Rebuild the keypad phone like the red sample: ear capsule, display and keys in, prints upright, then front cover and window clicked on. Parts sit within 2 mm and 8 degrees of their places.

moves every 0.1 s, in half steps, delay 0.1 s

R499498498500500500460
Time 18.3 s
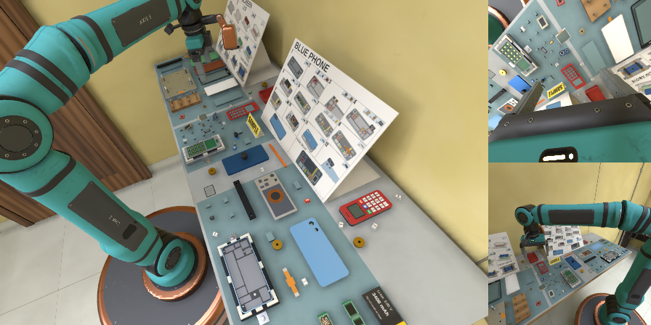C550 R449610448500600500503500600110

R503482491501488504460
R513456477500470510460
R525428459498442518460
R533410446494418526460
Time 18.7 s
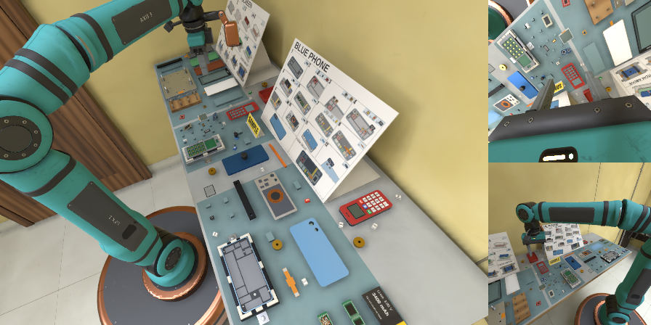C550 R451606446496600500492500600049

R532410447492416527477
R527420455491432523500
R517446469495458513500
R509470482496480505500
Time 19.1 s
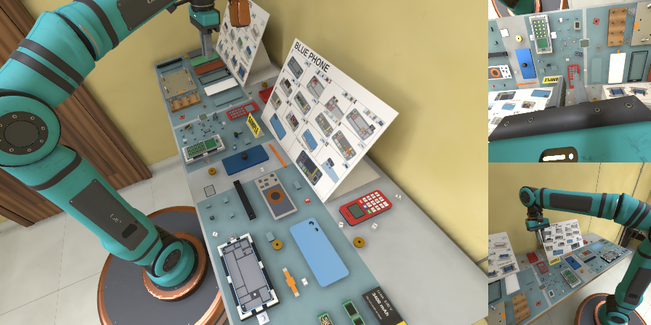C550 R457591437483598490446499584016

hold
hold
hold
hold
hold
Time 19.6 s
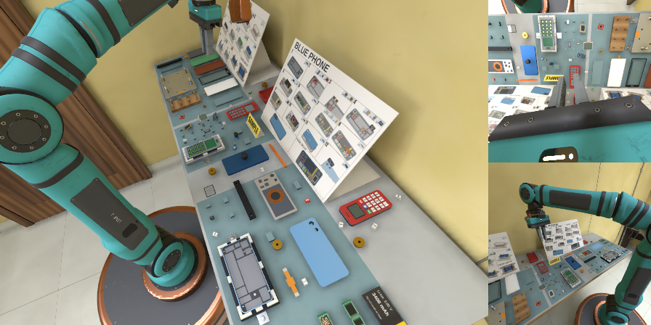C550 R458590436483598489444500583016

R496496498
R495496496
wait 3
R489526498
R474556498502502496506
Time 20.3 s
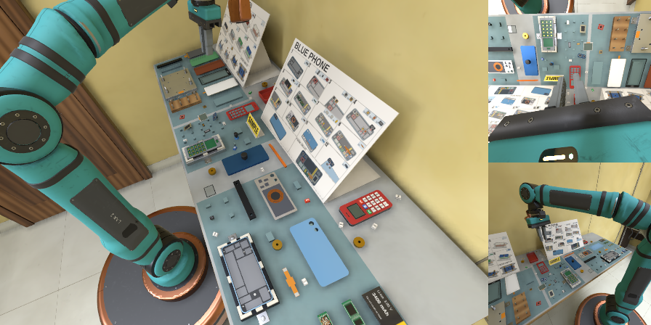C550 R457589436483598489444500583016

R460596498504506492500
R447620497507510488500
R443638498510512486500
R440642497511512485500
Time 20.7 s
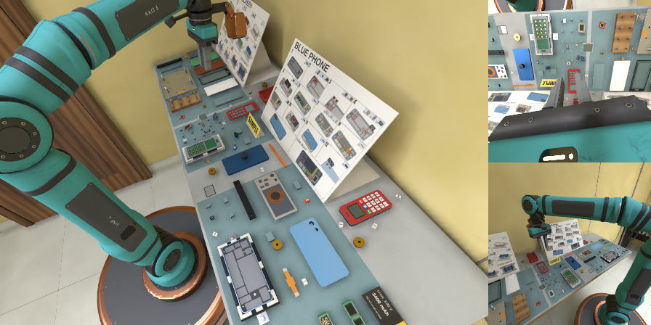C550 R452604436486599491446501584022

R441644499510514483500
R444644500509514484500
R451646499508512487500
R463638499508508490500
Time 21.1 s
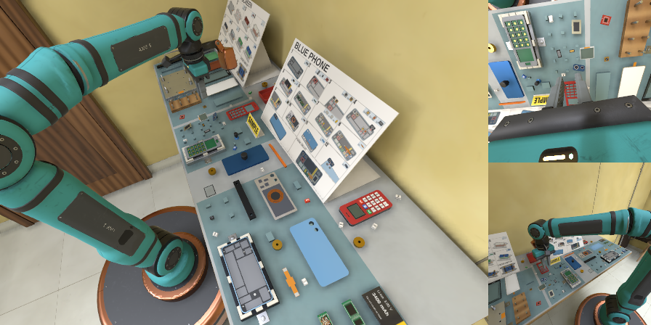C550 R441633436496600497454501589022

R479616497
R489586498
R496548498
hold
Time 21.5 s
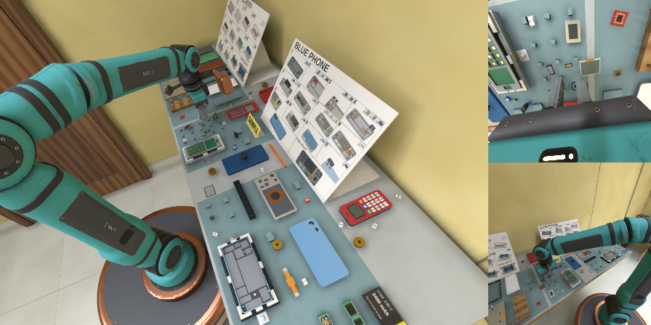C550 R437652436500600500456500590022

hold
hold
R489512495
R483526492
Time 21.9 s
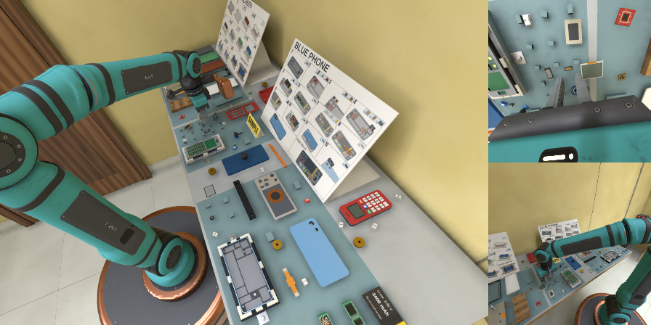C550 R437655436500600500456500590022

R483532492
R489526495
R496514498
R497506499
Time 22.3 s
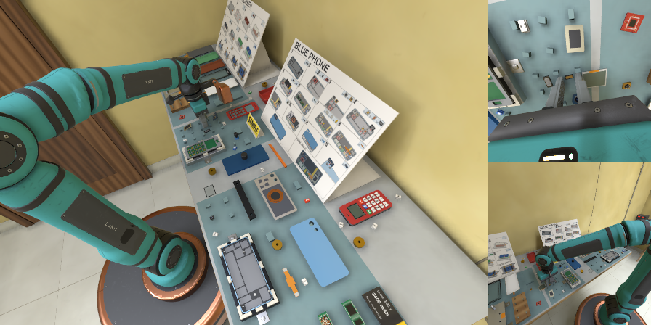C550 R435660435500600500456500590022

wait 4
R499500498
hold
hold
hold
R499502498
hold
hold
R499500498502500499496
R499498498
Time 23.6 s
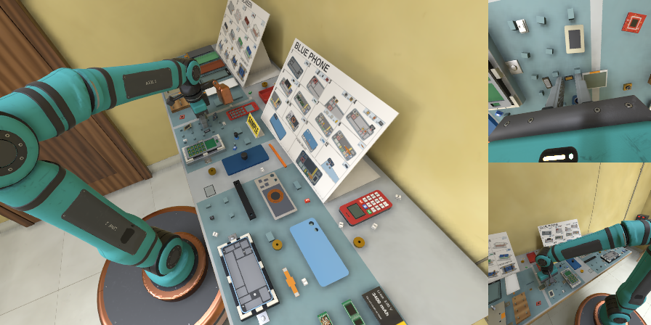C550 R435660435500600500456500590022

R499498498500500500496
hold
R497498499500500500496
hold
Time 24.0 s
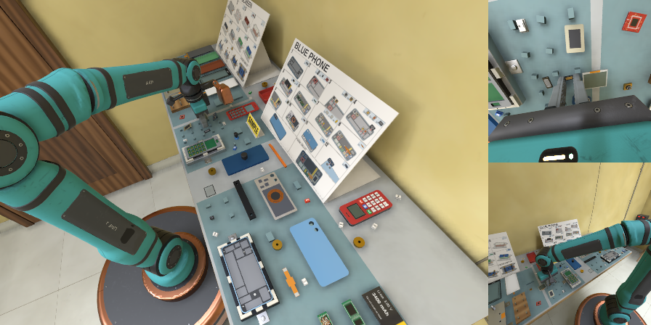C550 R435660435500600500457500590015

hold
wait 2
R499468498
R501436494
R514404471500502500500
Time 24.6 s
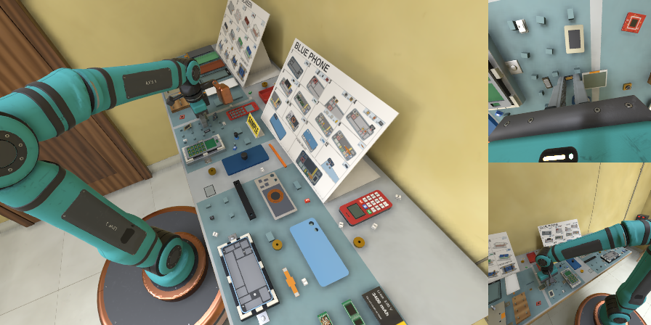C550 R435658435500600500457500590015

R531398443500504500500
R552422406500506500500
R566458380499508498500
R572502371499510498500
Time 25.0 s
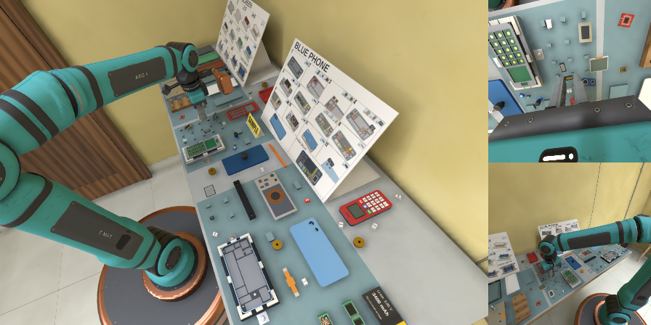C550 R440643427499600501458499591015

R567532379499508498500
R547552412499506498500
R527556448
R510542479
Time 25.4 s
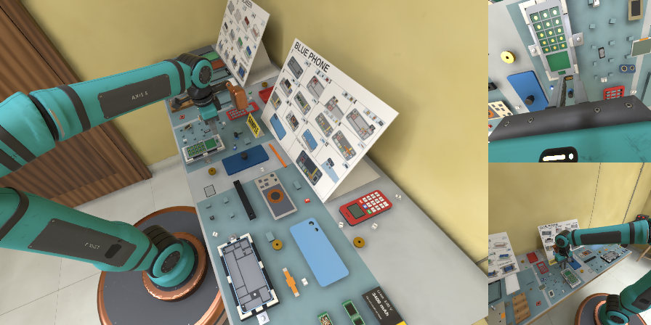C550 R451646407499600501463498593015

hold
hold
hold
hold
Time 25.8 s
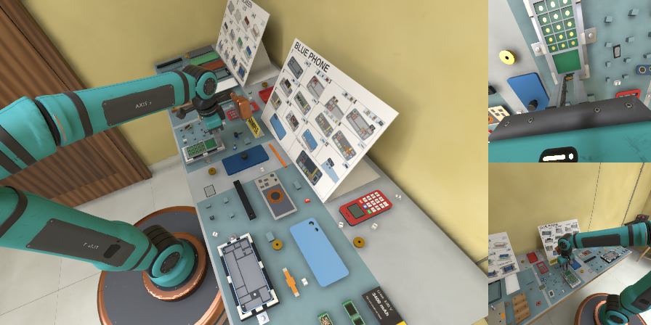C550 R453652404500600501463500593015

hold
R500500500
hold
hold
R498498501
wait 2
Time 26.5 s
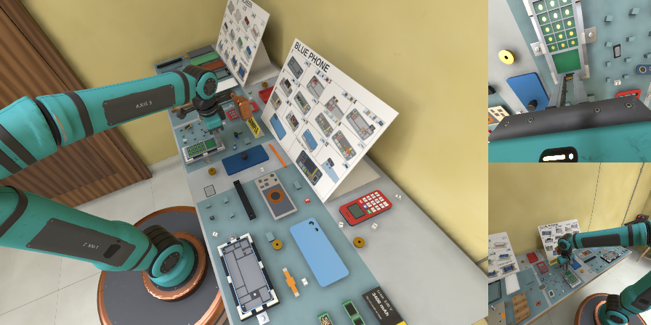C550 R453652404500600501463499593015

hold
R496502501
R494504502
R496506501
R497506499
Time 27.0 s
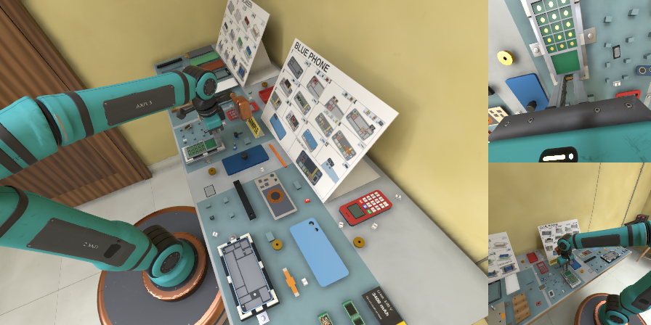C550 R452653405500600501463500593015

hold
R497502499
hold
hold
R498500501500500500510
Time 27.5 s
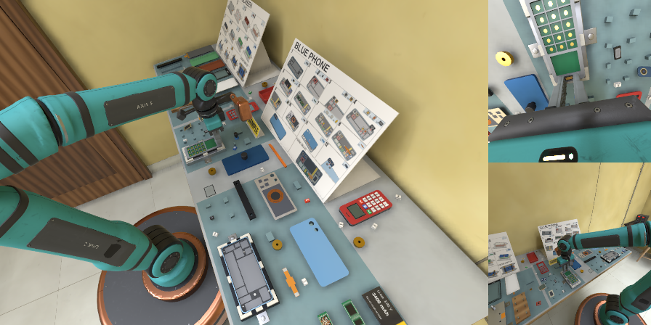C550 R452653405500600500463500593015

R498498501500500500506
hold
R499498498
hold
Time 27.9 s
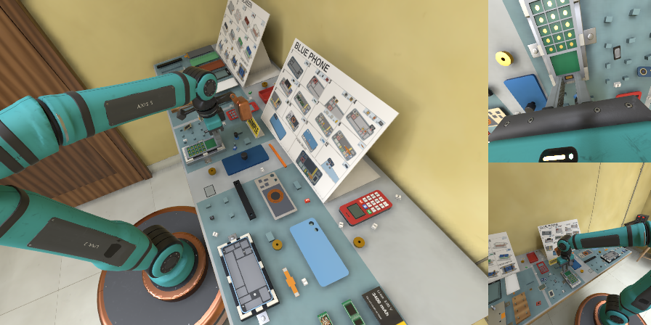C550 R452653405500600500463500593021

hold
hold
R496472505
R490448514500508500514
R477432545500536500500
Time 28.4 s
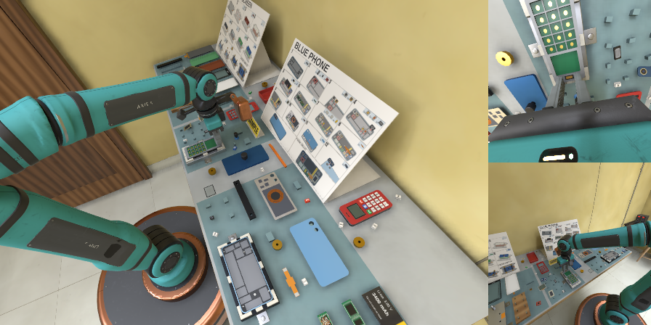C550 R452653405500600500463500593021

R465440573500570500522
R457460593500594500500
R455478594498606501500
R454490589500608500500
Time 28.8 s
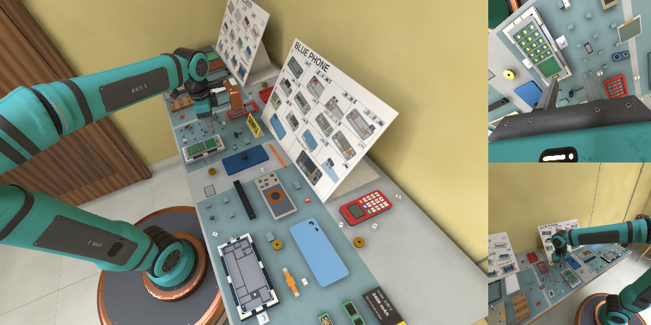C550 R447642415500600500497500600044

R456498588501610502500
R456502588501608502500
R456510591501606502500
R456532591500596500500
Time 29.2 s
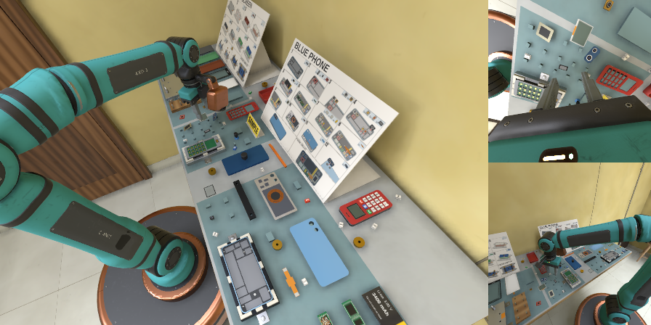C550 R439642433500600500566500575044

R458556584500582500500
R471568556501552502500
R485564527
R496540505
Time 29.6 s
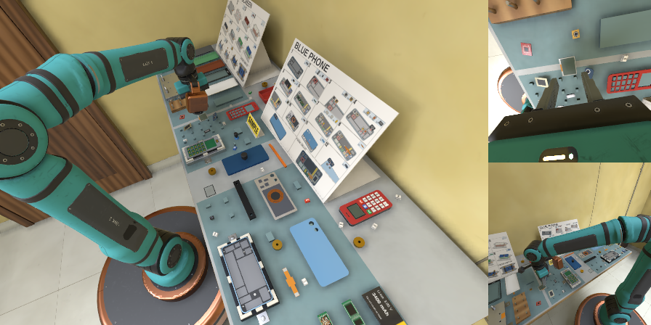C550 R432651447500600499592500539044

hold
hold
R498498497
hold
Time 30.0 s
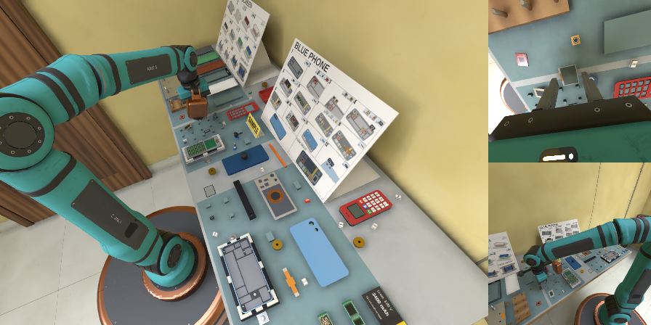C550 R432655447500600500592500538044

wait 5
R498510497
R497522495
R497528495
R499524498
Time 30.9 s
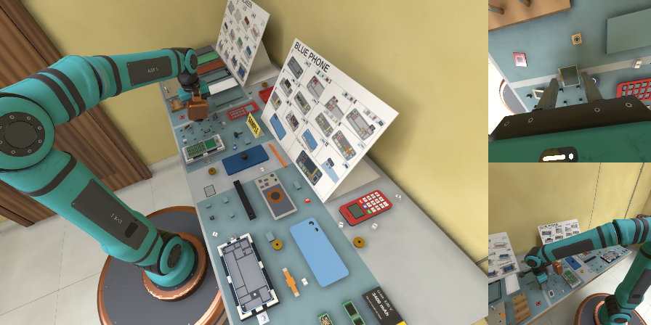C550 R432658446500600500592500539044

hold
hold
hold
R498498497500500500496
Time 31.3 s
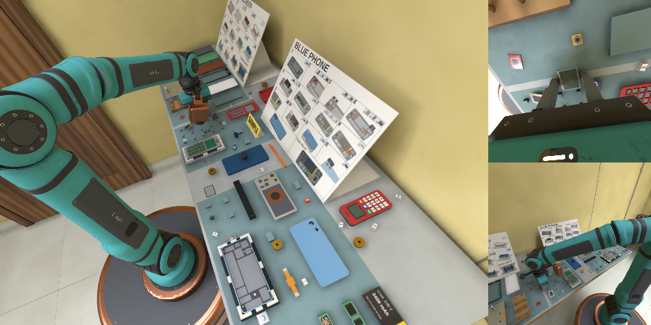C550 R432660446500600500592500539044

hold
R499498498500500500496
hold
R497498499500502500496
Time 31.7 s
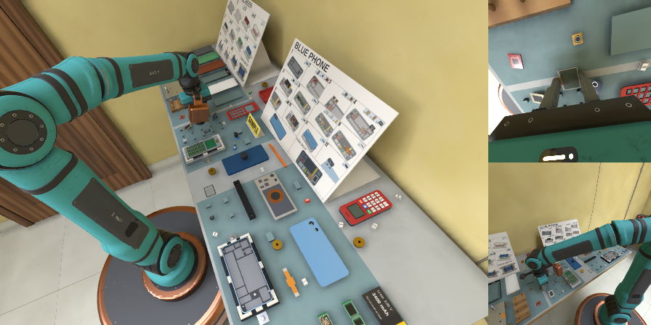C550 R432660446500600500592500539037

hold
R499498498501500497496
R499498498
hold
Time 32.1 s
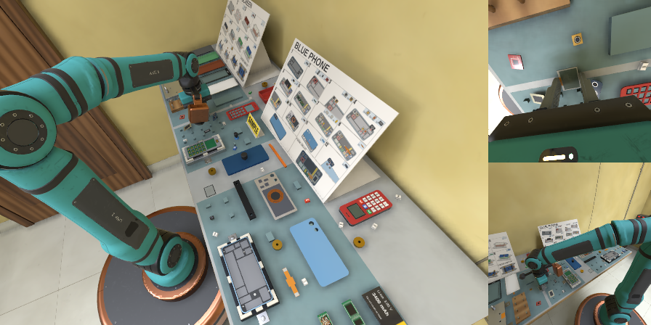C550 R432660446500600500592500538035

R499498498500500500500
hold
hold
R497470499
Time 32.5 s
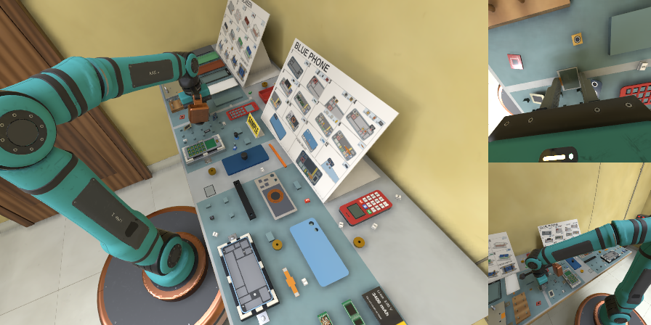C550 R432660446500600500592500538035

R498440494
R505408472
R513398445
R526420407
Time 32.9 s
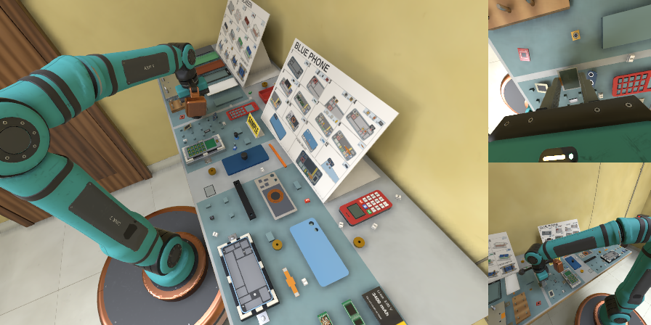C550 R433648443500600500592500538035

R535450377500502500500
R540480359
R541498354
R538518360499502498500
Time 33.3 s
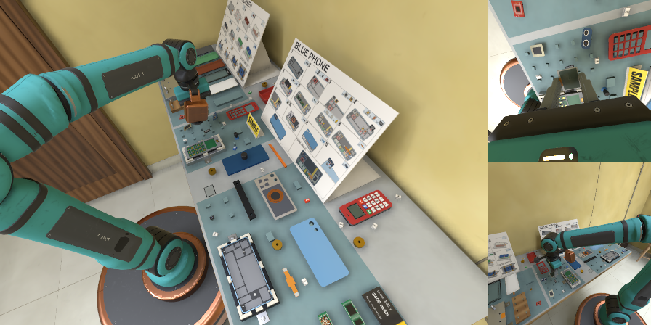C550 R440641420500600501593500538035

R534538373
R523552409
R514554449
R504540481
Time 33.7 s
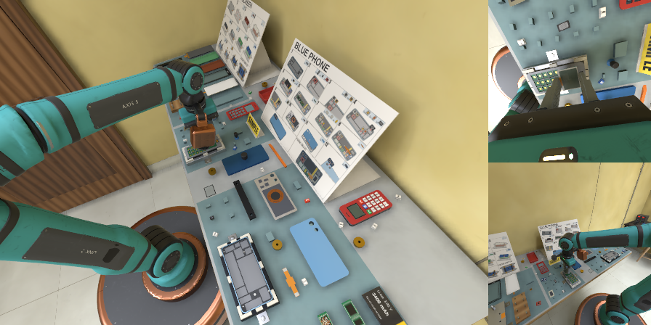C550 R445648403500600501593500537035

R501520494
hold
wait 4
R498500501
hold
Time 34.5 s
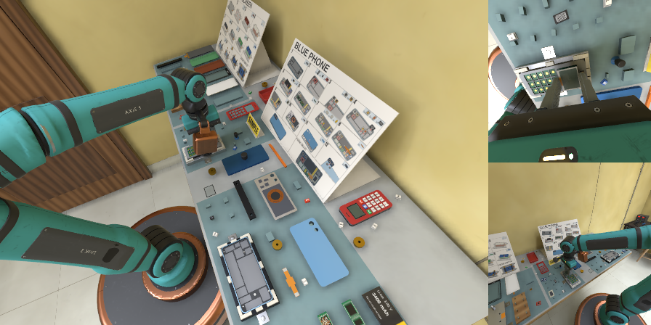C550 R445652402500600500593500537035

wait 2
R497500499
R497504499
R497506499
R499506498
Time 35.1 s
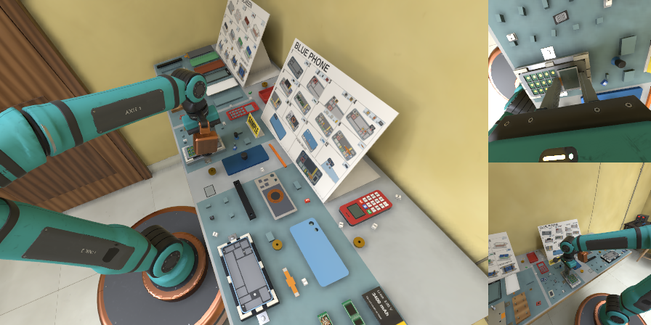C550 R445653402500600500593500537035

hold
hold
R497500499
hold
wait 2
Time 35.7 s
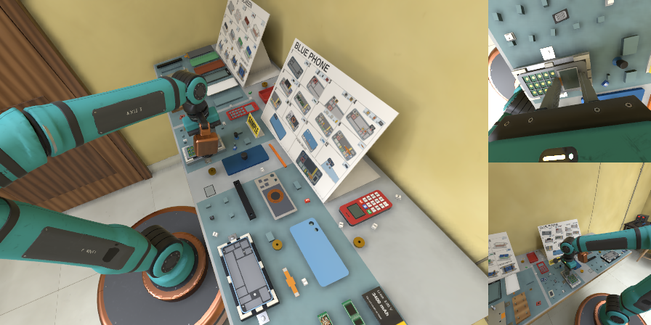C550 R445653402500600500593500537035

R498498501500500500510
R498498501500500500505
hold
hold
hold
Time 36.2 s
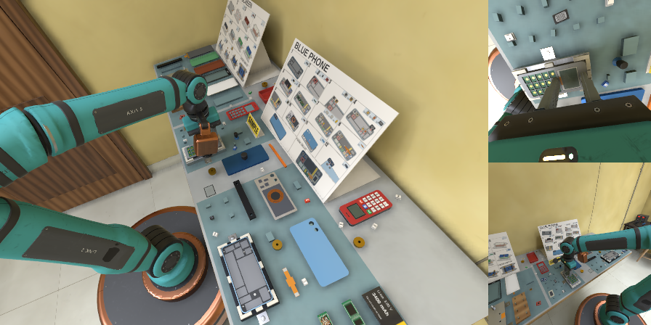C550 R445653402500600500593500537040

hold
R501470494
R510442486
R532422459500496500500
R556426430500490500490
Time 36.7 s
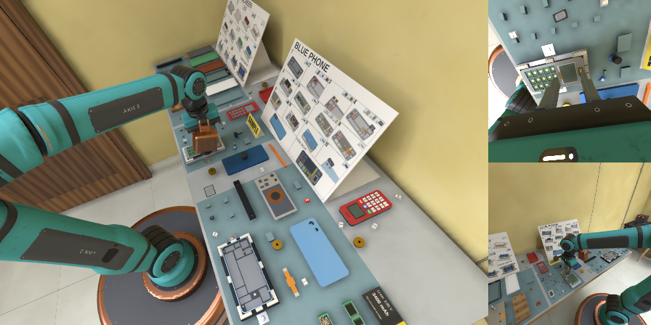C550 R447646400500600500593500537040

R577444404500486500500
R586460393499484498492
R589472389497482499500
R591476389497480499496
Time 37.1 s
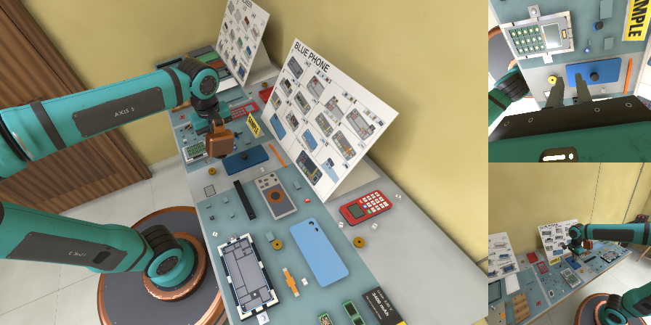C550 R460638384500600501589500545022

R592476386497478499500
R595478384498476497500
R596478381498474497500
R597476380498474497500
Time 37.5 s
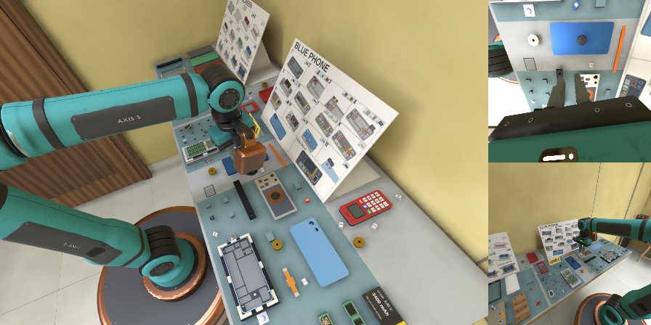C550 R479633362500600501581500558018

R597476380497474499500
R597478380497474499500
R596478381497474499500
R596478381498476497500
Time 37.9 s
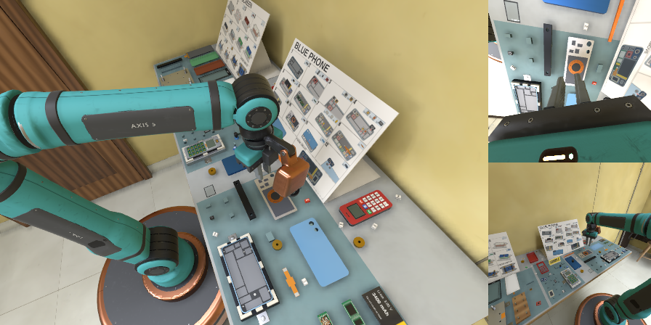C550 R496630342499600501571500571018

R596476381498478497500
R596476381499478498500
R594478382497480499500
R592478386497482499500
